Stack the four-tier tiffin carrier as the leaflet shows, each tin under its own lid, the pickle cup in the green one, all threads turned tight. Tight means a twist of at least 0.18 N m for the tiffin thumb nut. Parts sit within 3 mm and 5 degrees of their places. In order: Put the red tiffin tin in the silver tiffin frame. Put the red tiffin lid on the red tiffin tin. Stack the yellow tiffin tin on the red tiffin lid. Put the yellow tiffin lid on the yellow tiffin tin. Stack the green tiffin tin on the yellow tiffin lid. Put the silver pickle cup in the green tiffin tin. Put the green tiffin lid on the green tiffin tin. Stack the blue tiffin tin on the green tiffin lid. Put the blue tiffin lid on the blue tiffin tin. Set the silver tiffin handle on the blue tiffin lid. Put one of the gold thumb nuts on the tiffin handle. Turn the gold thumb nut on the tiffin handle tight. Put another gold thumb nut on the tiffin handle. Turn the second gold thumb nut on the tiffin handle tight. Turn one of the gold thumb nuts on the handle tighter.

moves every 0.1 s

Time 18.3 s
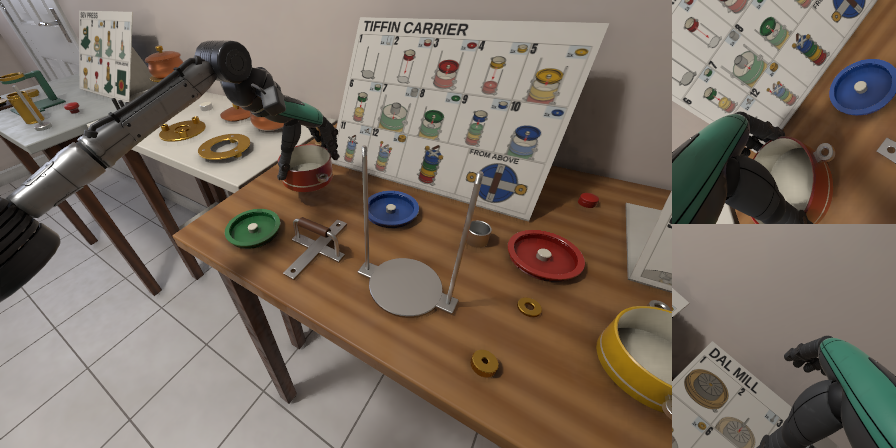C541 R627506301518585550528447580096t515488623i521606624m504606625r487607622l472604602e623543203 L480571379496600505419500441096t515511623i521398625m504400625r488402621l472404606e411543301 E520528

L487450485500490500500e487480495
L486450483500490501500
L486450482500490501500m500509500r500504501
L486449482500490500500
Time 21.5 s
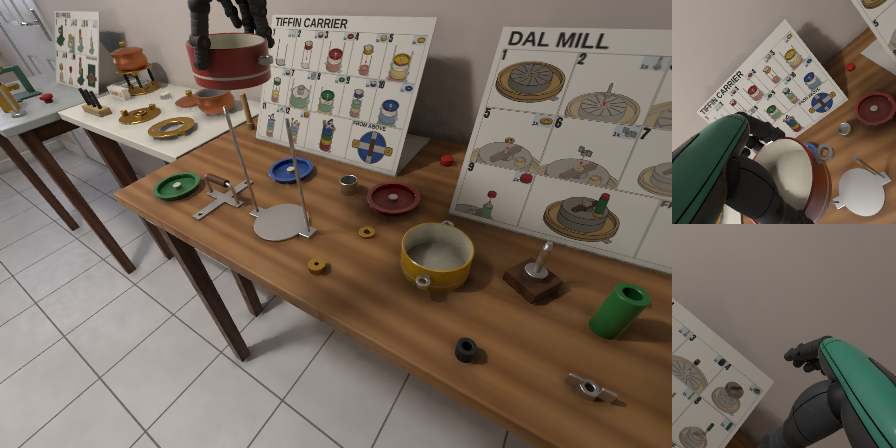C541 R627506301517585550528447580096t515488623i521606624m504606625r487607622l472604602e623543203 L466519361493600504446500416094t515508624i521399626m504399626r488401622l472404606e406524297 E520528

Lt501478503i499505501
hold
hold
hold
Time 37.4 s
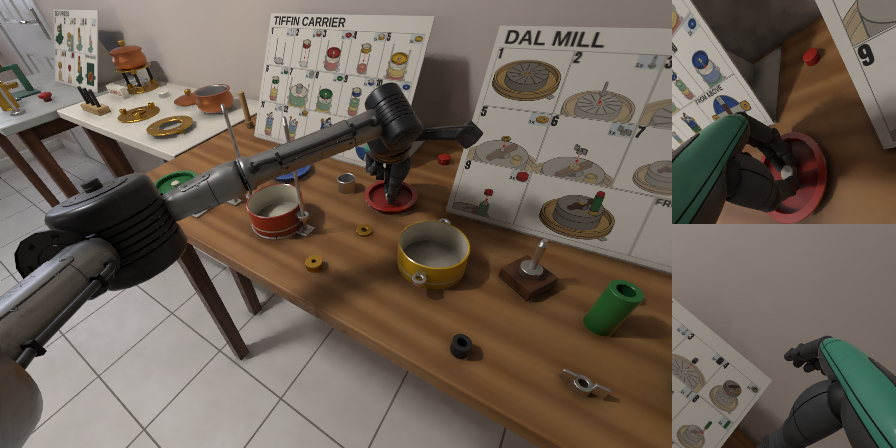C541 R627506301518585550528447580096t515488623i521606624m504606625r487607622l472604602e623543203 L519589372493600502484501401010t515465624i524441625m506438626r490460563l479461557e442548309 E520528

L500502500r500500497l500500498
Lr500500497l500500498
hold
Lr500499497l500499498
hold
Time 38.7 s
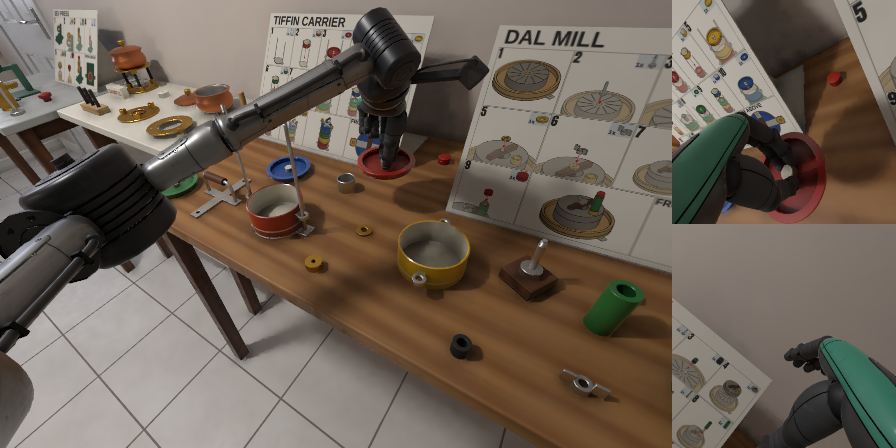C541 R627506301518585550528447580096t515488623i521606624m504606625r487607622l472604602e623543203 L515567371493600502484501401010t515465624i524441625m506438626r490457556l478458551e441541310 E520528

L478450495500502500500e486477501
L473452495500506500500e479481498
L469455493499510500500
L465457492499511501500
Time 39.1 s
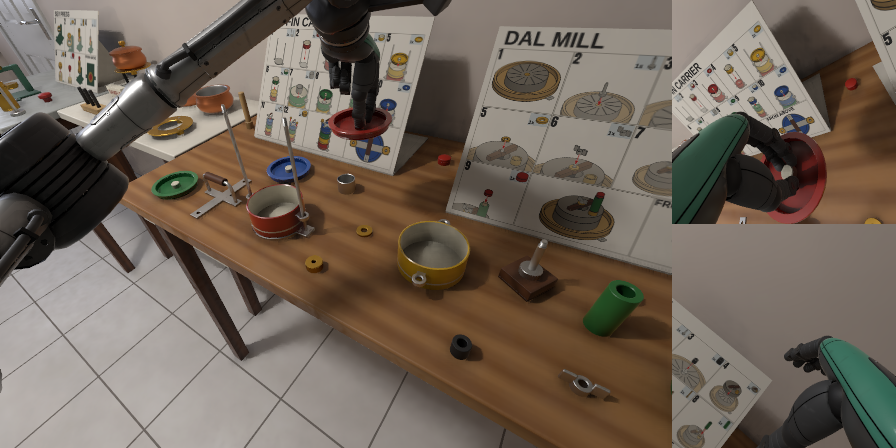C541 R627506301518585550528447580096t515488623i521606624m504606625r487607622l472604602e623543203 L503547369493600503474501404010t515465624i524441625m506438626r490457556l478458551e432533309 E520528

L462460492499510501500
L461461492499509500500
L461462492499509500500
L461462492500509500500
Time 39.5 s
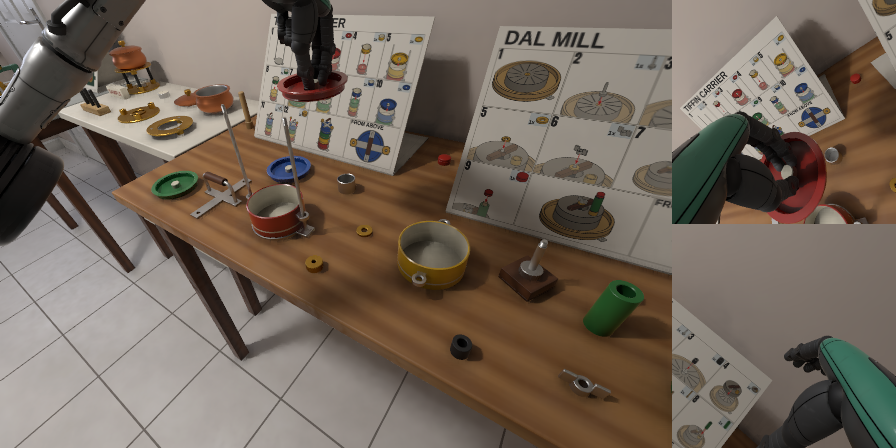C541 R627506301518585550528447580096t515488623i521606624m504606625r487607622l472604602e623543203 L489532366493600503462500407010t515465624i524441625m506438626r490457556l478458551e421529306 E520528

L460464491500509500500
L457474491499511500500e474493487
L457490491499511500500e471499485
L467516493499507500500e468511482
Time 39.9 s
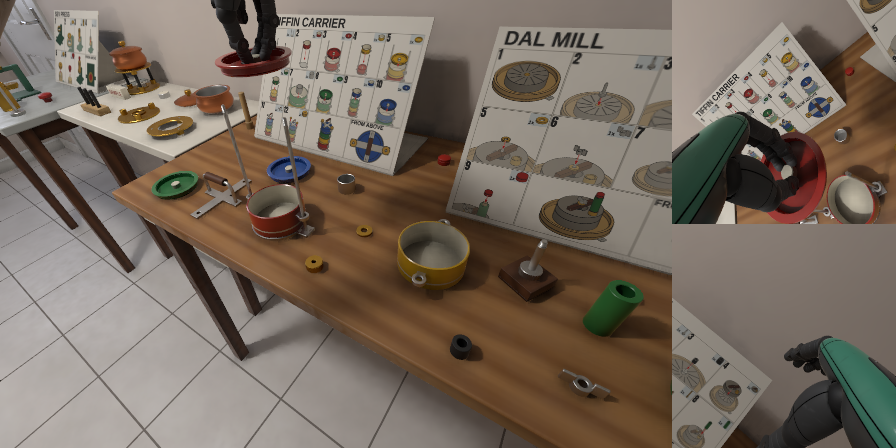C541 R627506301518585550528447580096t515488623i521606624m504606625r487607622l472604602e623543203 L471522362494600504448500414010t515465624i524441625m506438626r490457556l478458551e409527300 E520528

L481540496
L493553499
L499554500500500500500
L500555499
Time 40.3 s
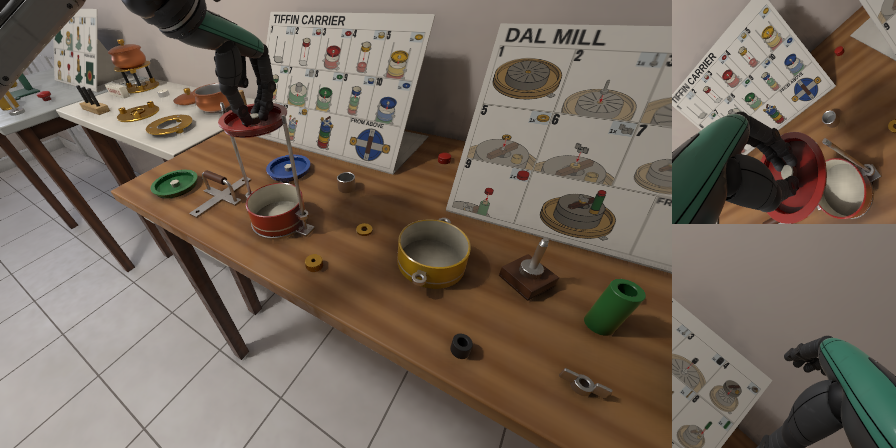C541 R627506301518585550528447580096t515488623i521606624m504606625r487607622l472604602e623542203 L466544360494600504446500416010t515465624i524441625m506438626r490457556l478458551e398534293 E520528

L499554499
L499551500
L500546500
L500535499e493503492
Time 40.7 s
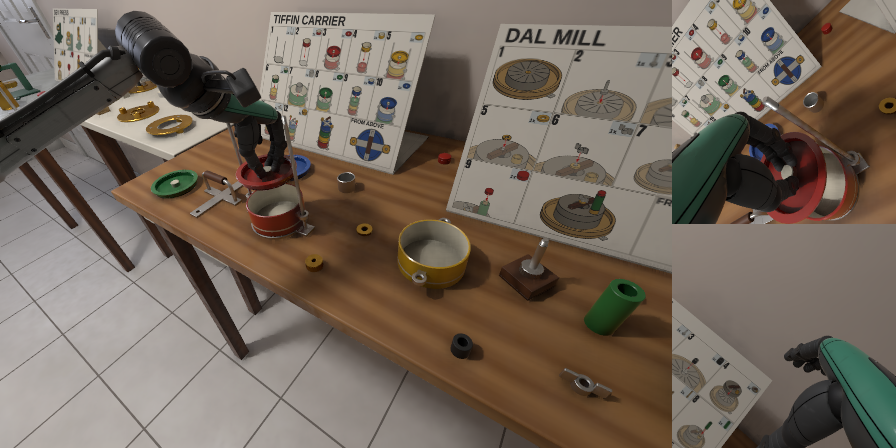C541 R627506301518585550528447580096t515488623i521606624m504606625r487607622l472604602e623542203 L466566360494600503446499416010t515465624i524441625m506438626r490457556l478458551e393540287 E520528

L500523499
L500510499
L500504500
L500500500
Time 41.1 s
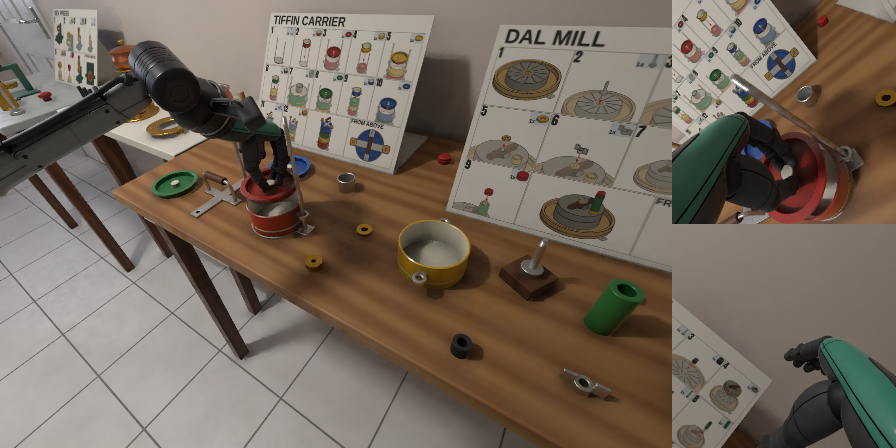C541 R627506301518585550528447580096t515488623i521606624m504606625r487607622l472604602e623543203 L466570361494600504446500416010t515465624i524441625m506438626r490457556l478458551e392540286 E520528

hold
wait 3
L500498500
hold
hold
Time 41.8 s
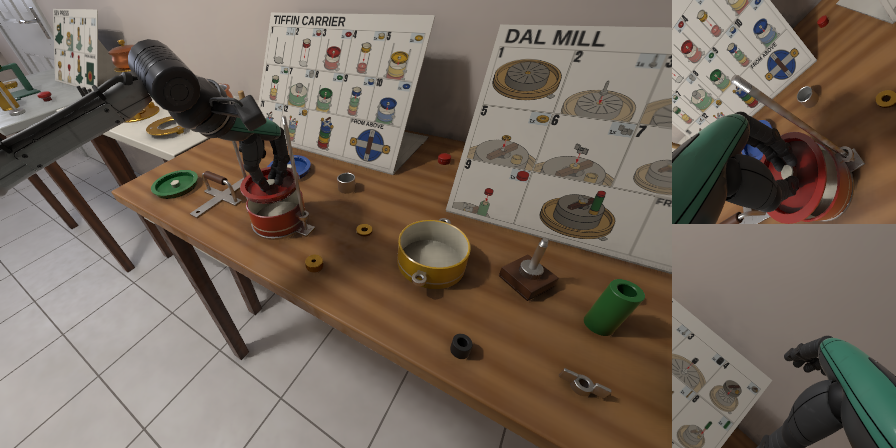C541 R627506301518585550528447580096t515488623i521606624m504606625r487607622l472604602e623543203 L466570360494600504446500416010t515465624i524441625m506438626r490457556l478458551e392540286 E520528

hold
L500501500
L500503500
L500505500
L500506499
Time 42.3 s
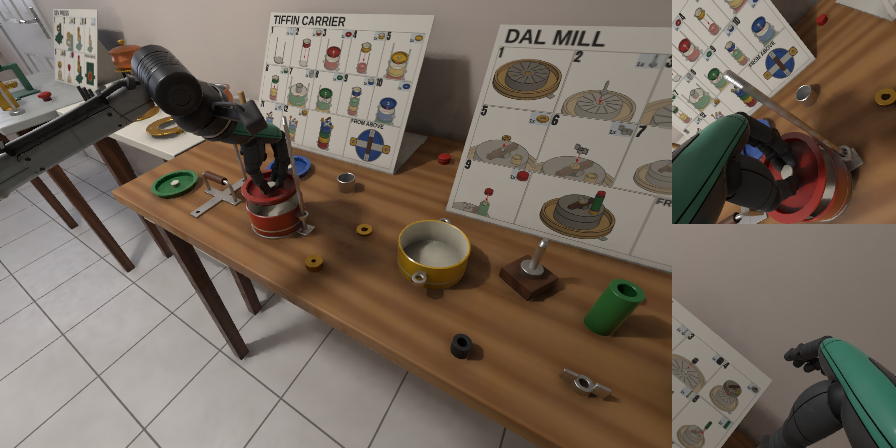C541 R627506301518585550528447580096t515488623i521606624m504606625r487607622l472604602e623543203 L466571360494600503446500416010t515465624i524441625m506438626r490457556l478458551e392540286 E520528

L500505499
L499505500
L499505500
L500505500
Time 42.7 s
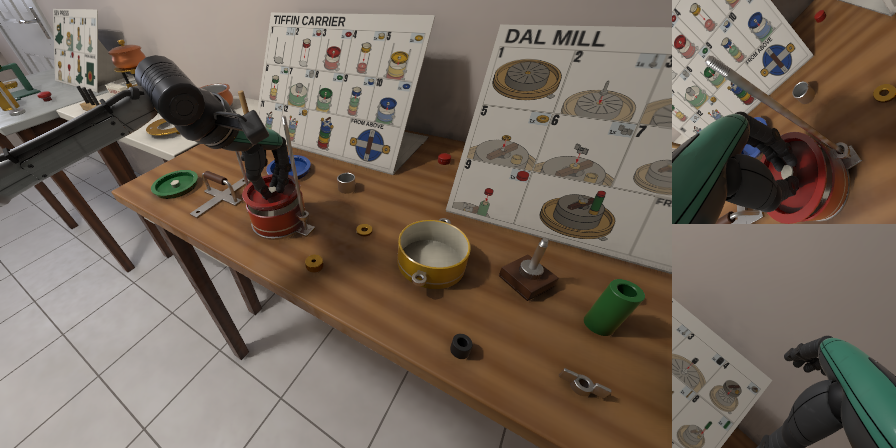C541 R627506301518585550528447580096t515488623i521606624m504606625r487607622l472604602e623543203 L466574360494600504447500416010t515465624i524441625m506438626r490457556l478458551e392541285 E520528

L500505500
L500505500
L500505500
L500504500
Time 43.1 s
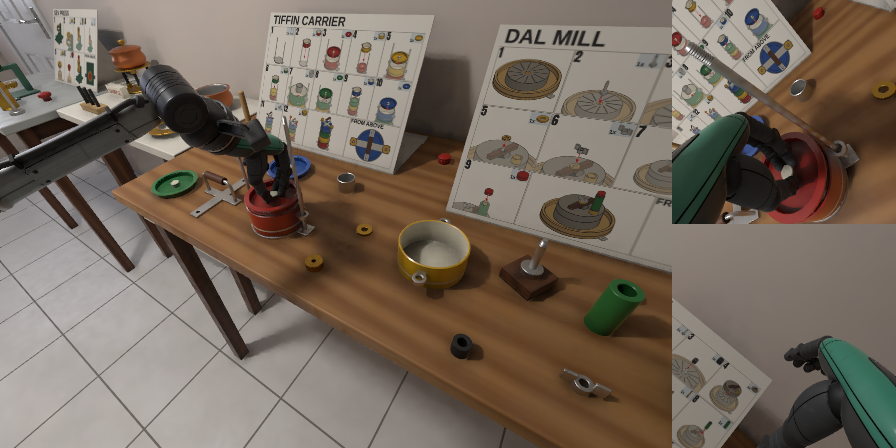C541 R627506301518585550528447580096t515488623i521606624m504606625r487607622l472604602e623543203 L466576361494600504446500416010t515465624i524441625m506438626r490457556l478458551e391541285 E520528

L500504500
L500505499
L500505499
L500505500
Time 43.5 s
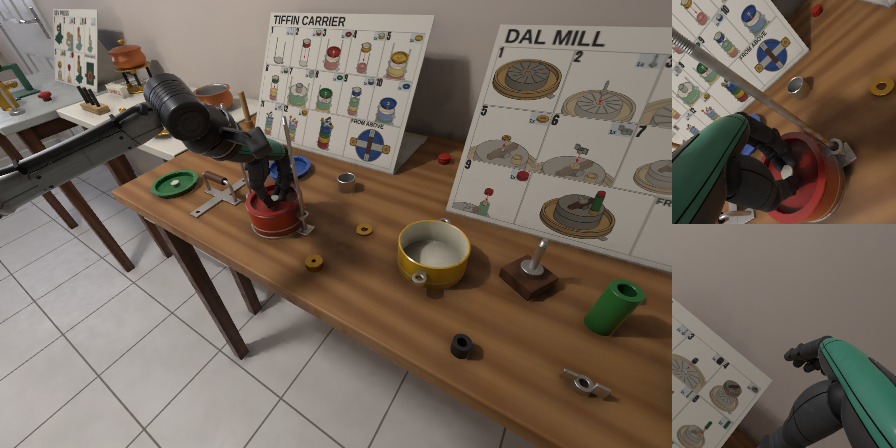C541 R627506301518585550528447580096t515488623i521606624m504606625r487607622l472604602e623543203 L466578360494600504446500416010t515465624i524441625m506438626r490457556l478458551e391542285 E520528

hold
L500499500
hold
hold
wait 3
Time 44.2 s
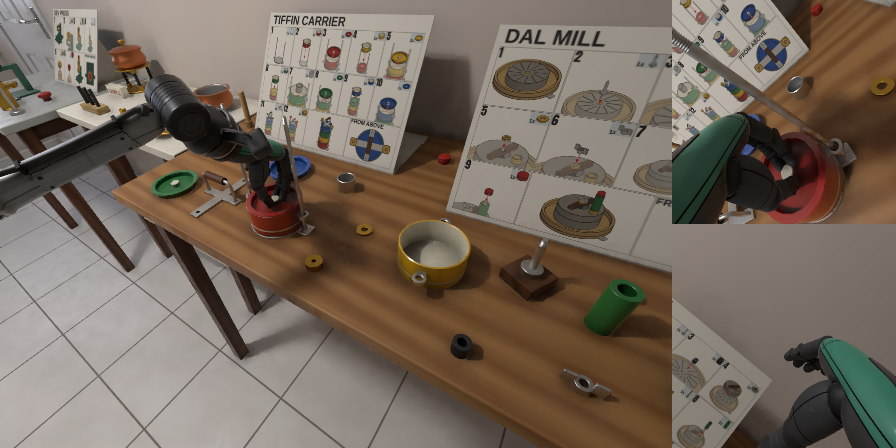C541 R627506301518585550528447580096t515488623i521606624m504606625r487607622l472604602e623543203 L466578361494600504446500416011t515465625i524442625m506438626r490457556l478458551e391542285 E520528

Lt500492498m500505498
Lt500496499i500501500m500502499
L500500499t501500500i500499500m500499500
Lt500501500
Lt500502500i500498500m500499500
Lt500502500i500498500m500498500
Lt500503500i500497500m500497500
Lt500511500i500490500m500492500r500501502l500500502
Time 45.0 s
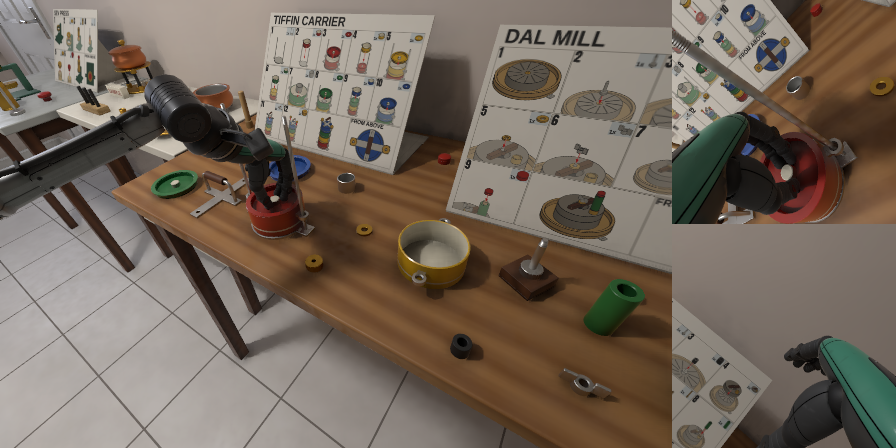C541 R627506301518585550528447580096t515488623i521606624m504606625r487607622l472604602e623543203 L466579360494600504446500416018t515469625i524438625m506434626r490457556l478458551e391542285 E520528

Lt500512499i500488500m500494499r500502506l501502505
Lt500511499i499489500r500502504l501503504
Lt500502500i499493500r500503504l501502504
Lr500502504l500500503
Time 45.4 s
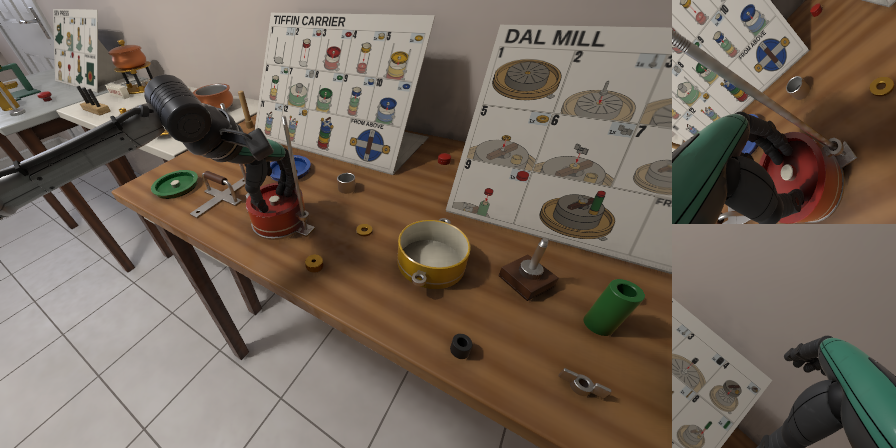C541 R627506301518585550528447580096t515488623i521606624m504606625r487607622l472604602e623543203 L466579360494600504446500416037t515479624i523425625m506429625r490460562l479461557e391542285 E520528

Lt500497500m500501500
Lt500498500i501500500l500500502
Li501501500r500499502
L500497500i501502500
L500492500i500503500
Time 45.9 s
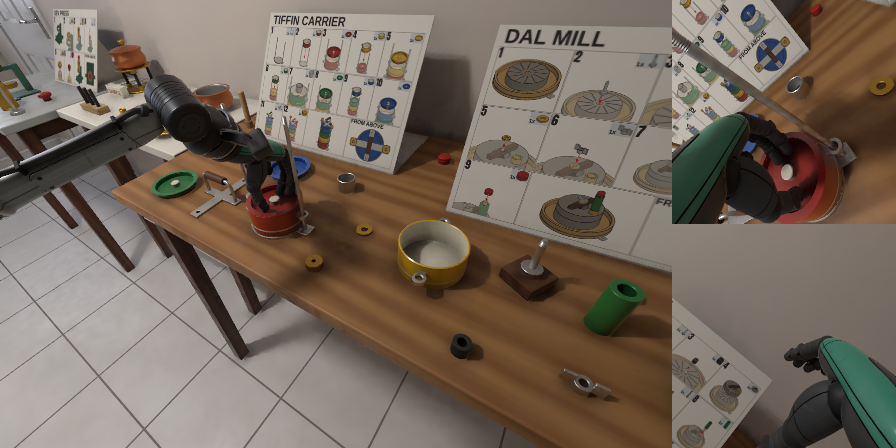C541 R627506301518585550528447580096t515488623i521606624m504606625r487607622l472604602e623543203 L466578360494600504447500416034t515477624i524426625m506430625r490460565l478461559e391542285 E520528

L500487500i500504500
L500483500
L500486500
L500493500
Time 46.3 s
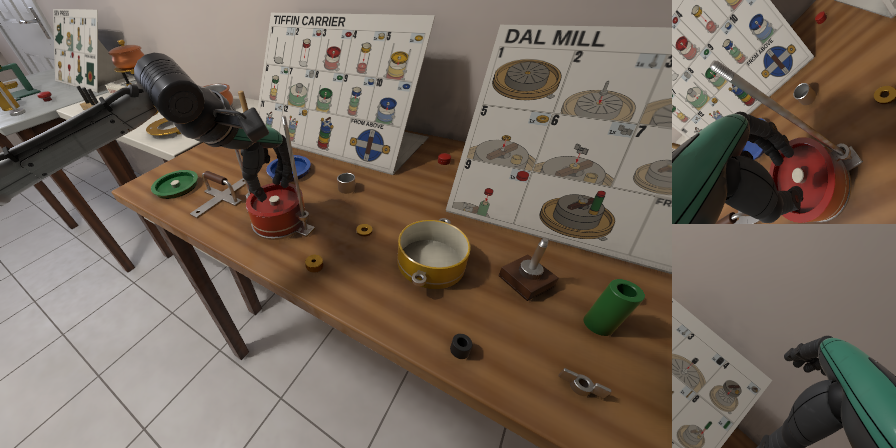C541 R627506301518585550528447580096t515488623i521606624m504606625r487607622l472604602e623543203 L466572361494600504446500416032t515477624i524429625m506430625r490460566l478461559e392541286 E520528

hold
hold
hold
Lt500508502i500489501m500495501r500500502l501500501
Lt500528500i500470497m500477500r499497518l501503507
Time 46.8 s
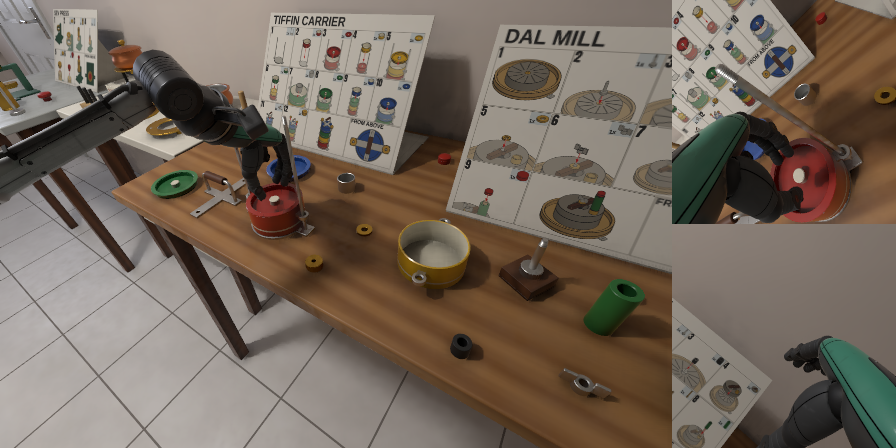C541 R627506301518585550528447580096t515488623i521606624m504606625r487607622l472604602e623543203 L466572360494600504446500416036t515479625i524427625m506429625r490460566l479461559e392541286 E520528

Lt500545492i498453489m499459494r496472543l499492531
Lt499544485i497459485m498455487r495432542l494456544
Lt498531483i497475487m498465484r497422520l488419519
Lt498515488i499487491m499481489r501446498l489427491
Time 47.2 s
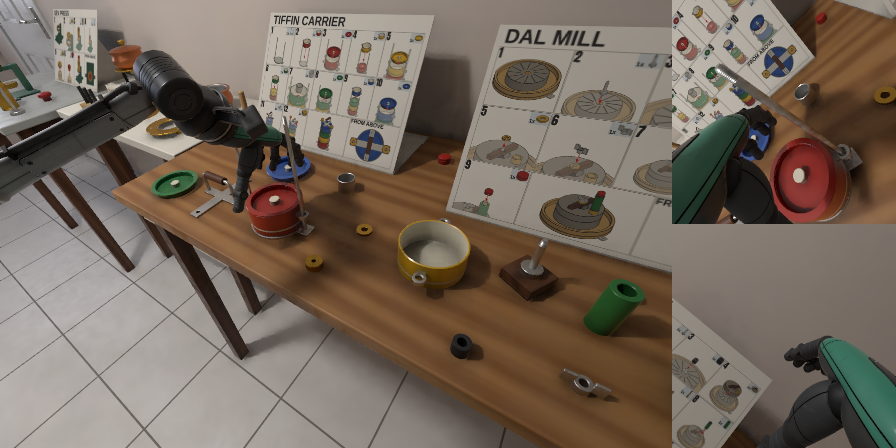C541 R627506301518585550528447580096t515488623i521606624m504606625r487607622l472604602e623543203 L466572360494600504446500416096t514530613i521377612m504378614r485398616l473416606e392541286 E520528

Lt501506493m500491494r502473490l496460478
Lr501488493l501488488
L500496499t502496504i500503503m500503503r501501502l504501502
L502483499t501489509i500510508m500510508r500511509l503508509
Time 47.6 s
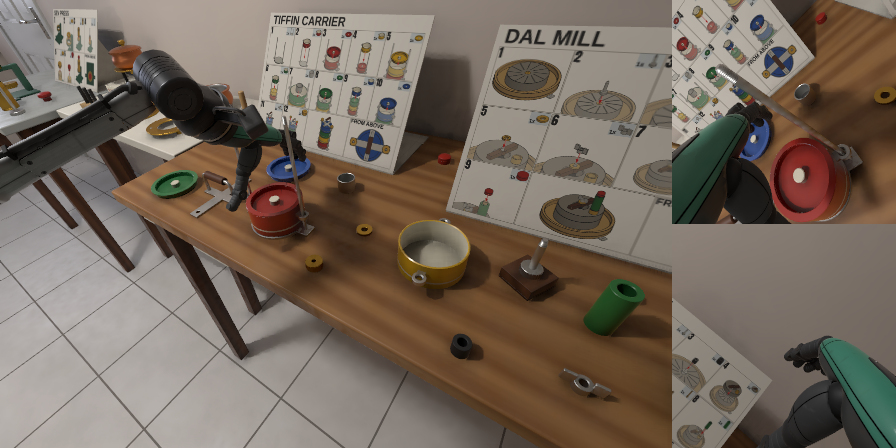C541 R627506301518585550528447580096t515488623i521606624m504606625r487607622l472604602e623543203 L466572360494600504446500416096t515536606i521371607m504370608r487371606l469377585e392541286 E520528

L505471497501501499500t500489509i500512510m500512510
L508468495503507497500t500491507i500511509m500511509r500505504l501505505
L511470492504513495500t500494504i500506504m500505504r500504503l501504504
L514468490505516493500t500496502i500504502m500504502
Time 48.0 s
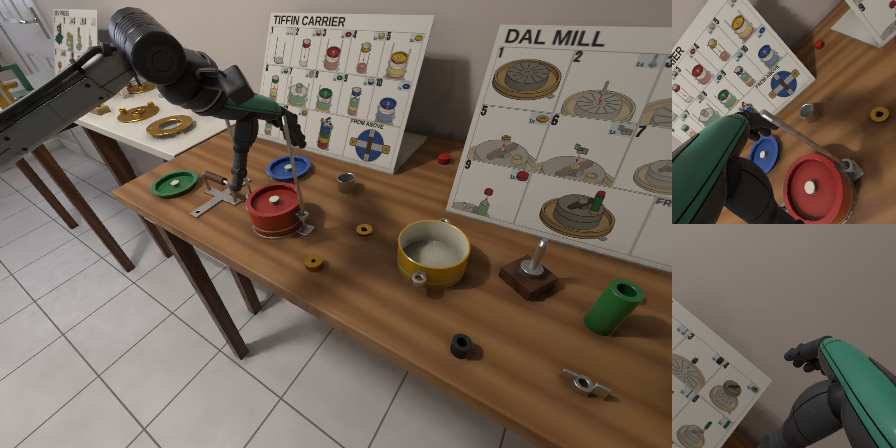C541 R627506301518585550528447580096t515488623i521606624m504606625r487607622l472604602e623543203 L469559359498600508439505421096t515522618i521385619m504384620r487383616l472386595e392539286 E520528

L517466489506517492500t500503498i500503501
L518466489507517492500t500502498i500505502m500504501l500501501
L518467489506517492500t500502499i500500499m499500500
L517471489506517492500t500498502i500499500
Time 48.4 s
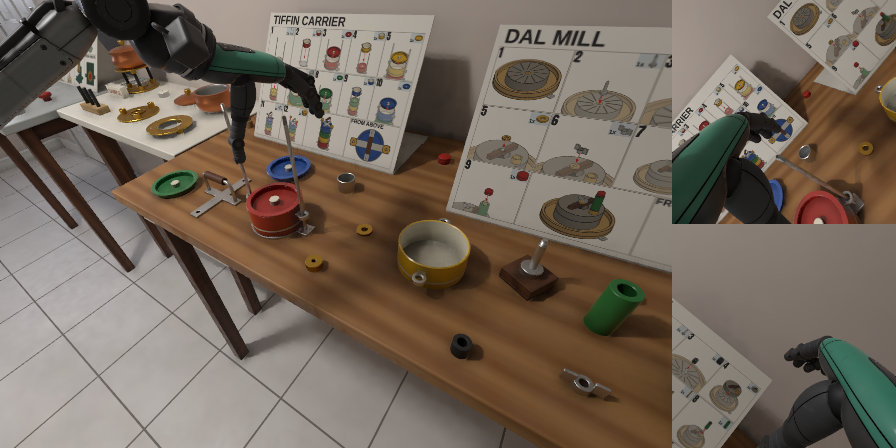C541 R627506301518585550528447580096t515488623i521606624m504606625r487607622l472604602e623543203 L478545354513598516422520440096t515523617i521389620m504387621r487385617l472388597e392538287 E520528

L517477489506516493500t500496501i500500501m500501500
L518486489505517494500t500501500i500499500m500499500e503500503
L519494489503517496500t500499500m500499500e505501505
L520504490501518500500m500499500
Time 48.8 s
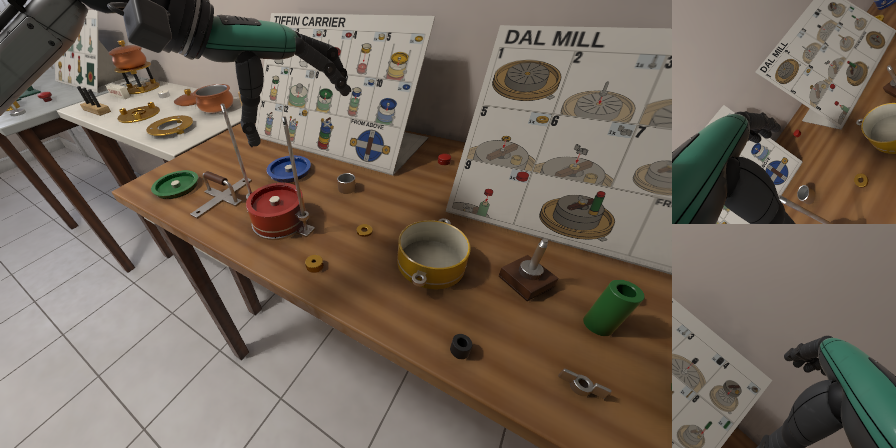C541 R627506301518585550528447580096t515488623i521606624m504606625r487607622l472604602e623543203 L486538350525595518412530463096t515522618i521387620m504386621r487385617l472388597e394538288 E520528

L521514490499518503500
L522524490498518505500
L521530490499518506500
L521532489499519506500
